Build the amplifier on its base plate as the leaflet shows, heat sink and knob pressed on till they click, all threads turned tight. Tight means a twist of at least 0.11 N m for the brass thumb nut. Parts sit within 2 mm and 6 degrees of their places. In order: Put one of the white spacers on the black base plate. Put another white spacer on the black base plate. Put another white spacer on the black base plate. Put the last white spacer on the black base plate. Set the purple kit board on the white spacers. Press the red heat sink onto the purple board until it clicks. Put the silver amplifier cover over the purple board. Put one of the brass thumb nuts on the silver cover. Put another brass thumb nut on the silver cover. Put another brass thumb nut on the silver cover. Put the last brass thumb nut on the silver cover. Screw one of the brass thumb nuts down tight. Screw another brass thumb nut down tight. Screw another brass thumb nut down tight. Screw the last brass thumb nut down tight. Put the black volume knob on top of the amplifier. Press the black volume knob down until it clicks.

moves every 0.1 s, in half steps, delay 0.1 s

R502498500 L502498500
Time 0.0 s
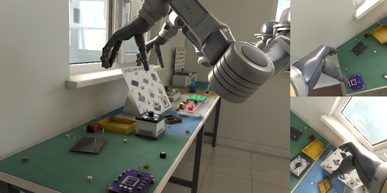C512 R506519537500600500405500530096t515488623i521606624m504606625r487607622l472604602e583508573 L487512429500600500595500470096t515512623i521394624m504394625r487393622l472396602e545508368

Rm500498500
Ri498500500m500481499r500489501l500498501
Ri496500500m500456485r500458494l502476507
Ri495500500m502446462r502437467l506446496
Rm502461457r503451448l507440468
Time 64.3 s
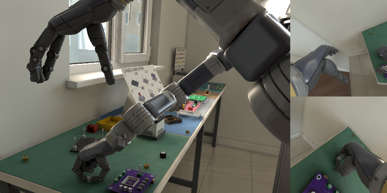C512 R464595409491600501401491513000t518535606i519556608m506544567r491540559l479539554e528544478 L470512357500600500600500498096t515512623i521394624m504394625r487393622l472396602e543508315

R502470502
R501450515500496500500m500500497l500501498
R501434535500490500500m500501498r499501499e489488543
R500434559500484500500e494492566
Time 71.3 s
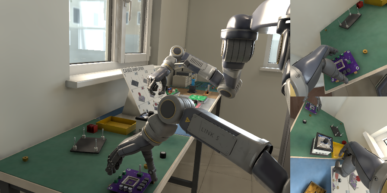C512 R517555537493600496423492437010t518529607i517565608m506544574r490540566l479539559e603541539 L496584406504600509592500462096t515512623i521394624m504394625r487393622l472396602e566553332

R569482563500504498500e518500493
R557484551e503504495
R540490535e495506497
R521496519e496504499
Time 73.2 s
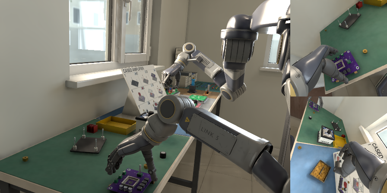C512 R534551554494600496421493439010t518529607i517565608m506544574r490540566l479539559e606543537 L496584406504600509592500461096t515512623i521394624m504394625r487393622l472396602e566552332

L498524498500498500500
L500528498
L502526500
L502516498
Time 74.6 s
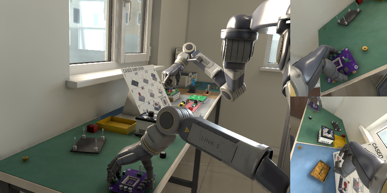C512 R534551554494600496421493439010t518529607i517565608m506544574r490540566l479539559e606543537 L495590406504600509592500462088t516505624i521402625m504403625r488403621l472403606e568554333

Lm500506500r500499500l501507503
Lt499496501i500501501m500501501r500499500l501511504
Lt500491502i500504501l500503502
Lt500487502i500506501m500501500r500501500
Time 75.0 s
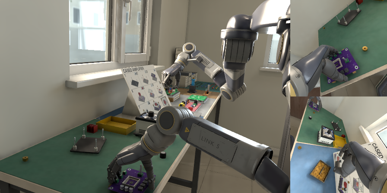C512 R534551554494600496421493439010t518529607i517565608m506544574r490540566l479539559e606543537 L495590406504600509592500462088t515507624i521402625m504406625r487403622l473409608e568554333

R500498498 Lt500489501m500503500
L500500498m500504500
Lt500491501
hold
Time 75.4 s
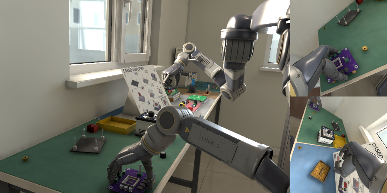C512 R533551554494600496421493439010t518529607i517565608m506544574r490540566l479539559e606543537 L495590406504600509592500462085t516504624i521403626m504405625r487403622l472408608e568554333

hold
L500480498
R502498498 L498460502
L485446521502496500500
L471442541502494500500e423490525
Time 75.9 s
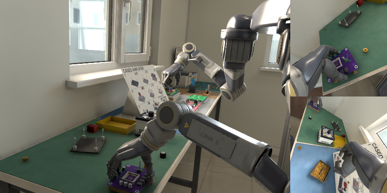C512 R533551554494600496421493439010t518529607i517565608m506544574r490540566l479539559e606543537 L494584407504600509593500462085t516504624i521403626m504406625r487403622l472408608e563554334

L459454559500492500500e404484537
L449468571500490500500e400480551
L445478578500488502500e406476560
L445482580500488502500e415474566
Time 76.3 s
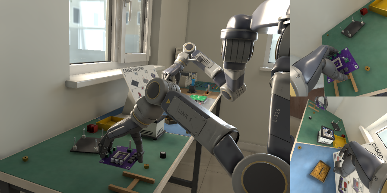C512 R533551554494600496421493439010t518529607i517565608m506544574r490540566l479539559e606543537 L484575421504599510595499469085t516504624i521403626m504406625r487403622l472408608e541549344

L447488579502488502500e424472570
L445492578502488502500e434470572
L443494578500490502500e441466576
L443496578500490502500e449464579
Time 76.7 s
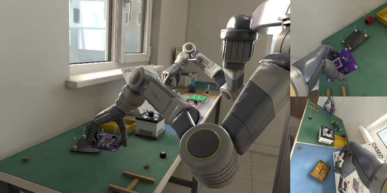C512 R533551554494600496421493439010t518529607i517565608m506544574r490540566l479539559e606543537 L471573439503600510598500478085t516504624i521403626m504406625r487403622l472408608e526542360

L443496578502488502500e456462583
L445498577502488500500e464462584
L449500571502490502500e474464585
L453506562500490502500e483466580
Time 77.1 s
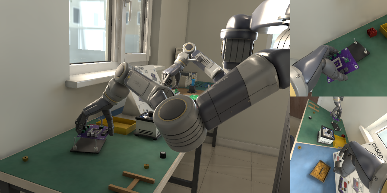C512 R533551554494600496421493439010t518529607i517565608m506544574r490540566l479539559e606543537 L459573454502599510599499485085t516504624i521403626m504406625r487403622l472408608e518535374

L465512542e492474560
L481514523502496502500
L491510506
hold
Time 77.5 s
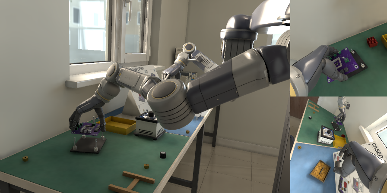C512 R533551554494600496421493439010t518529607i517565608m506544574r490540566l479539559e606543537 L451575465501599510600500491085t516504624i521403626m504406625r487403622l472408608e516530388

hold
hold
hold
hold
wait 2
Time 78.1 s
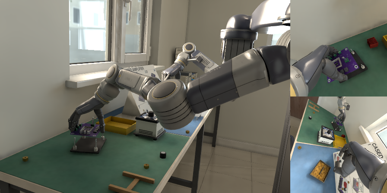C512 R533551554494600496421493439010t518529607i517565608m506544574r490540566l479539559e606543537 L451576465501599510600500491085t516504624i521403626m504406625r487403622l472408608e516530388

hold
L503506513498498498500
L503512525499494496500
L504514521
L503516507500498498500
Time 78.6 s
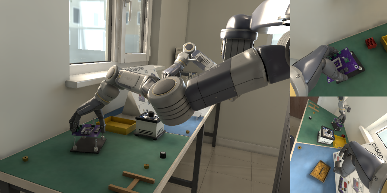C512 R533551554494600496421493439010t518529607i517565608m506544574r490540566l479539559e606543537 L451578469503599510600498494085t516504624i521403626m504406625r487403622l472408608e517529393

L502514500
L502514498
L503520496
L503528496
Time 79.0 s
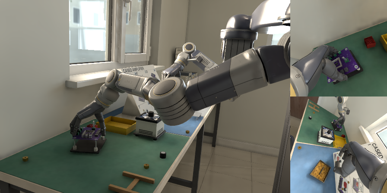C512 R533551554494600496421493439010t518529607i517565608m506544574r490540566l479539559e606543537 L451582469503599510600497494085t516504624i521403626m504406625r487403622l472408608e518530394

L502530498
L502528498
L502516498
hold
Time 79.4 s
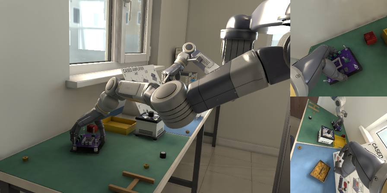C512 R533551554494600496421493439010t518529607i517565608m506544574r490540566l479539559e606543537 L451588469503599510600497494084t516504624i521403626m504406625r487403622l472408608e519532395

Lt500492501i499506501r500502500
hold
hold
hold
hold
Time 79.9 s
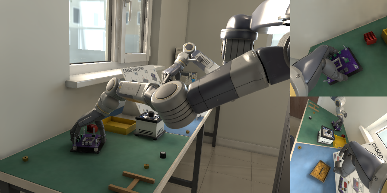C512 R533551554494600496421493439010t518529607i517565608m506544574r490540566l479539559e606543537 L451588469503599510600498494085t516504624i520403626m504406625r487404622l472408608e519532395

hold
Lt500493501i500504500m500502500
Lt500498500i500501500m500501500r500501500
Lt500501500i500499500m500499500r500499500l500499500
Lt500502500i500497500m500497500r500497500l500498499
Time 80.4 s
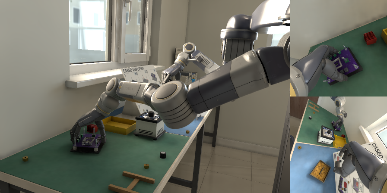C512 R533551554494600496421493439010t518529607i517565608m506544574r490540566l479539559e606543537 L451588469503599510600498494086t516506624i520403625m504406625r487404621l472407608e519532395

Lt500503500i500498500m500496500r500496500l500497499
Lt500504500i500496500m500495500r500495500l500495498
Lt500506499i500494499m500487500r500493500l499487494
Lt500504499m500486500r500493500
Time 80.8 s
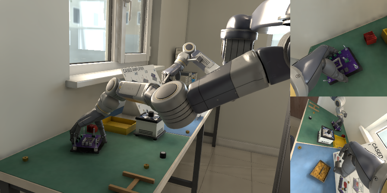C512 R534551554494600496421493439010t518529607i517565608m506544574r490540566l479539559e606543537 L451588469503599510600498494096t515511623i521397625m504400625r487397622l472401605e519532395

hold
Lm500499501
L502498498m500503501l500499499
hold
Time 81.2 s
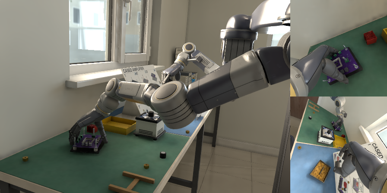C512 R533551554494600496421493439010t518529607i517565608m506544574r490540566l479539559e606543537 L451588469503599510600497494096t516513623i521395624m504391625r487393622l472396603e519532395

L500496498t500499500
L500480498
L502460498
L502444498
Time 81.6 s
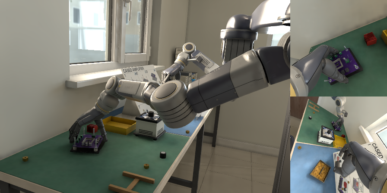C512 R533551554494600496421493439010t518529607i517565608m506544574r490540566l479539559e606543537 L451584469503599510600497494096t516512623i521395624m504393626r487393622l472399604e518531395

L504436493500502500500e484476489
L510434471500508500500
L521438449500516500500
L529446430500524500500
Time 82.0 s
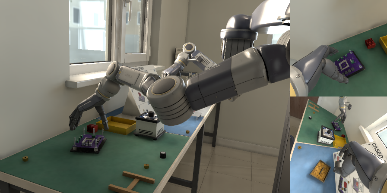C512 R533551554494600496421493439010t518529607i517565608m506544574r490540566l479539559e606543537 L453570464503599510599498488096t516512623i521395624m504393626r487393622l472399604e515529386

L533456419500528500500
L534462415500530500500e511516408
L534464415500530498500e516512411
L534466415498530498500e521510419
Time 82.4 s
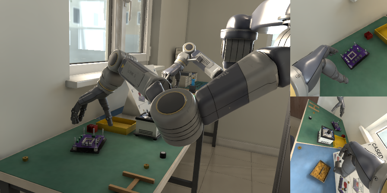C512 R533551554494600496421493439010t518529607i517565608m506544574r490540566l479539559e606543537 L461561446505599509594498466096t516512623i521395624m504393626r487393622l472399604e518533365

L536464416500530498500e524508423
L535466417500528498500e527506430
L530468423500526500500e527502440
L525474438500522500500
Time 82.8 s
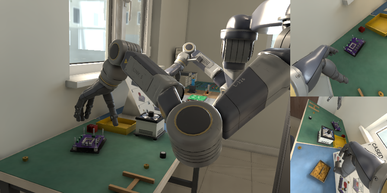C512 R533551554494600496421493439010t518529607i517565608m506544574r490540566l479539559e606543537 L468554428507599507585498447096t516512623i521395624m504393626r487393622l472399604e525535349

L518482455500516498500
L509492477
L504498493
hold
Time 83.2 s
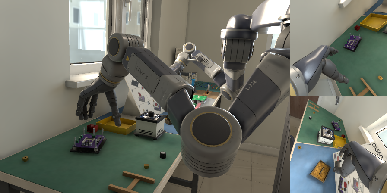C512 R533551554494600496421493439010t518529607i517565608m506544574r490540566l479539559e606543537 L471551422508599507581498441096t516512623i521395624m504393626r487393622l472398604e527535345

hold
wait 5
B502498495
B506494483
R500500500500502500500 B512488467
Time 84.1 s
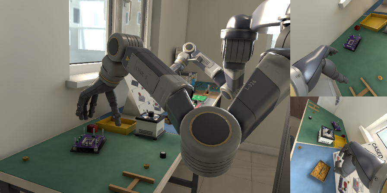C512 R535551555494600497421493440010t518529607i517565608m506544574r490540566l479539559e608543538 L470551424508599507580498440096t516512623i521395624m504393626r487393622l472398604e524535348

B517482452
B521477441
B523475436
B523475435
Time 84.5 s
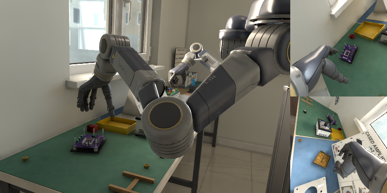C512 R547551573493600498412493454010t518529607i517565608m506544574r490540566l479539559e618543545 L463552454509599506570498428096t516512623i521395624m504393626r487393622l472398604e503535373

B521476438
R505496495 B518479445
B515484457
B510490472
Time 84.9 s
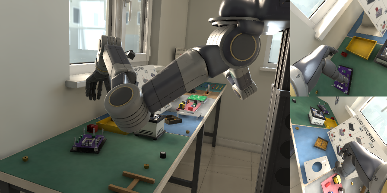C512 R564551591493600499405493469010t518529607i517565608m506544574r490540566l479539559e627543550 L461552487510599504557497418096t516512623i521395624m504393626r487393622l472398603e489535396

B504495488
hold
hold
hold
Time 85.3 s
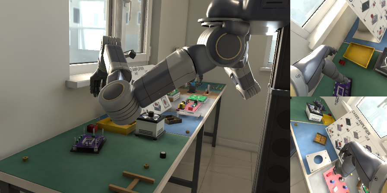C512 R570551595493600499404493474010t518529607i517565608m506544574r490540566l479539559e631544551 L462551497510599503553498415096t516512623i521395624m504393626r487393622l472398603e485535404

hold
hold
hold
hold
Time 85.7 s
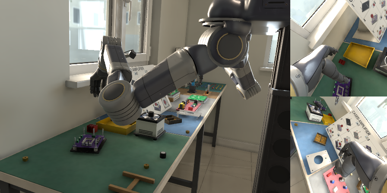C512 R570551595493600499404493474010t518529607i517565608m506544574r490540566l479539559e631543552 L462552497510599503553497415096t516512623i521395624m504393626r487393622l472397603e485535404

hold
hold
hold
hold
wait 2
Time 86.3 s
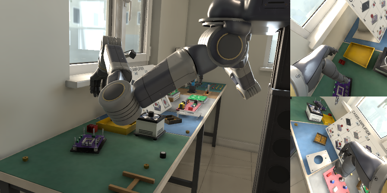C512 R570551595493600499404493474010t518529607i517565608m506544574r490540566l479539559e631543552 L462552497510599503553498415096t516512623i521395624m504393626r487393622l472397603e485535404

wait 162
Li501499500
Lr500507501l500499500
Li502499500m501500500r500533498l501517506
Li502499500m502500500r502561474l505548500
Lr502553453l507561474
Li501500500r504528453l505541455
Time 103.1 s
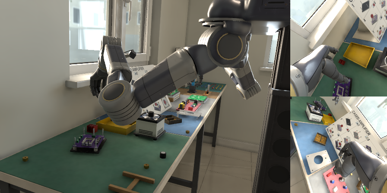C512 R570551595493600499404493474010t518529607i517565608m506544574r490540566l479539559e631543552 L462552497510599503553498415096t516512623i523395624m506393626r489454595l476448600e485535404

Lr502506474l503513461
Lr500501492l500499483
Lr500500495l501499493
hold
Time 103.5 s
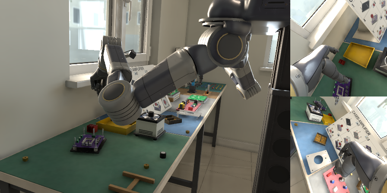C512 R570551595493600499404493474010t518529607i517565608m506544574r490540566l479539559e631543552 L462552497510599503553498415096t516512623i523395625m506393626r490460569l478460561e485535404

hold
hold
hold
L498502500500506500500t499487502i500508501m500508500
L494508501500510502500t499483502i500512501m500512500
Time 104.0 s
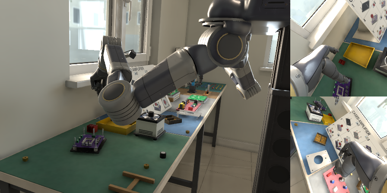C512 R570551595493600499404493474010t518529607i517565608m506544574r490540566l479539559e631543552 L462552497510599503551497414096t515509624i523398626m506396626r490460566l479460559e485535404

L489514504500516502500t500485501m500511500
L489518506500522502500t500489500i500505498m500511500
L486522507501526504500t500489500i500507499m500512500
L484524509501528504500t500488500i500510500m500512500
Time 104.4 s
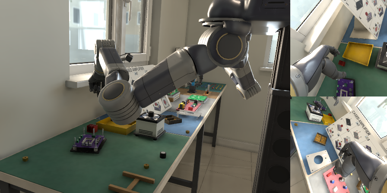C512 R570551595493600499404493474010t518529607i517565608m506544574r490540566l479539559e631543552 L459556499508600501537498407064t515490625i523410625m506412626r490460566l479460559e485535406

L484524507499530504500t500495500i500512500m500512500
L484524507501530504500t500498500i500511500m500505500
L484524507502528502500t500498500i500505500m500505500
L484524507502528502500i500503500
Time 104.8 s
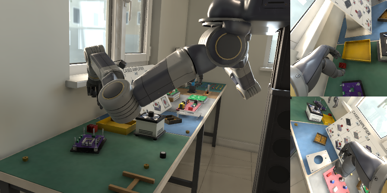C512 R570551595493600499404493474010t518529607i517565608m506544574r490540566l479539559e631543552 L455562501506600499515499401046t515484625i523424626m506422626r490460566l479460559e485534409

L482524507501528504500t500498499m500503499
L484526507501528504500t500493499i500505499m500505499r500500498l500500498
L484526507501528504500t500499500i501500500m501501500r500499500l500501500
L484524507501528504500
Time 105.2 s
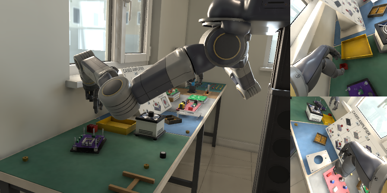C512 R570551595493600499404493474010t518529607i517565608m506544574r490540566l479539559e631543552 L451567503504600499496499400038t515479624i523427625m506427625r490460565l479460558e484533412

L484526507501530504500i500498500l500500501
L484530507503528505500m500499500
L487536505502524502500t500501500
L489540504502522502500
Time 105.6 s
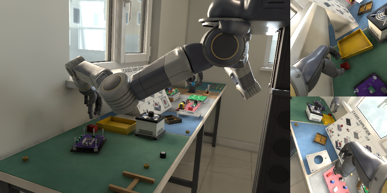C512 R570551595493600499404493474010t518529607i517565608m506544574r490540566l479539559e631543552 L447575505501600499472500404041t515481625i524425625m507425625r490460566l479461559e483531421

L493534503502514502500e500494520
L498526500
L498512498
L501504496
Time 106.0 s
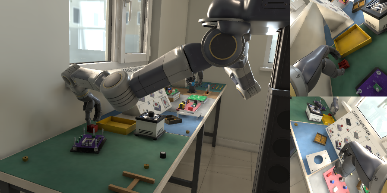C512 R570551595493600499404493474010t518529607i517565608m506544574r490540566l479539559e631543552 L446581506500600500466500406042t515481624i523425625m507425625r490460566l479461559e483531424

hold
L500498498500502500500
L500498498
hold
hold
